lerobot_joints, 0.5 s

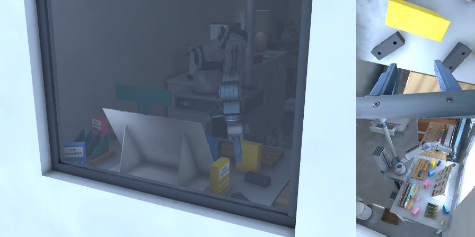R joints -42 66 -26 57 36 64 83, 631 377 937, -5 13 -99, -93 -36 0, 60. Torso joints 612. Base. Camera 2007 884 1507, -84 -45 -29, -47 88 -1
{"j1.pos": -42.5, "j2.pos": 65.6, "j3.pos": -26.2, "j4.pos": 56.8, "j5.pos": 35.9, "j6.pos": 63.6, "j7.pos": 83.0, "grip.pos": 54, "t1.pos": 611.8, "forward.pos": 0.0, "left.pos": 0.0, "turn_left.pos": 0.0}

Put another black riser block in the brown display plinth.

{"j1.pos": -41.6, "j2.pos": 74.5, "j3.pos": -28.9, "j4.pos": 49.3, "j5.pos": 48.2, "j6.pos": 52.1, "j7.pos": 122.6, "grip.pos": 54, "t1.pos": 611.8, "forward.pos": -0.2, "left.pos": 0.0, "turn_left.pos": 0.0}
